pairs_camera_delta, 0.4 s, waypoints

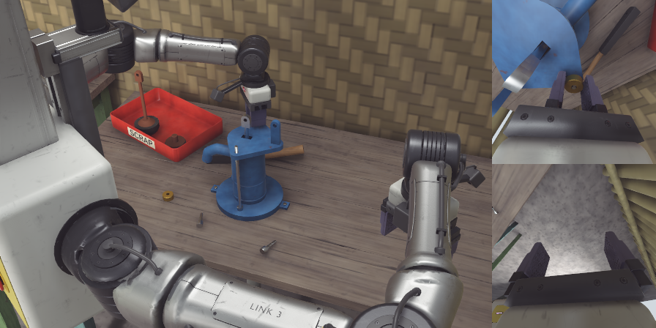R 273 125 1000, 4 79 62, 62 46 -64, 94. L 25 -117 1553, 4 79 62, -27 -59 76, 29. Base. Camera 1083, -4 -79 -62

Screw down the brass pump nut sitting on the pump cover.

R: position x=+0 y=+0 z=+0 | L: rotation rx=+0.2 ry=+4.7 rz=+3.7 grip=+15 | base forward=+0 left=+0 turn_left=+0.0
